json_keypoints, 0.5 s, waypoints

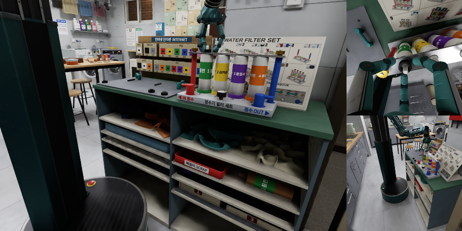R 504 198 973, 0 0 -100, 27 -96 0, 45, tips 0 -31 153, 27 15 152, -26 15 152. Base. Camera 410 -639 983, -5 94 -35, 100 6 2
{"arm": {"points": [503.8, 197.7, 1093.1, 495.1, 229.2, 973.2, 512.6, 166.6, 973.1], "thumb": [0.0, -30.9, 152.6], "index": [26.7, 15.4, 152.4], "middle": [-26.4, 15.3, 152.2]}, "base": [0.0, 0.0, 0.000]}

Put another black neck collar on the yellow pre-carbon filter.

{"arm": {"points": [464.3, 196.2, 1133.8, 455.9, 227.9, 1013.8, 473.6, 164.8, 1013.8], "thumb": [0.0, -30.9, 152.5], "index": [26.8, 15.6, 152.3], "middle": [-26.5, 15.4, 152.2]}}
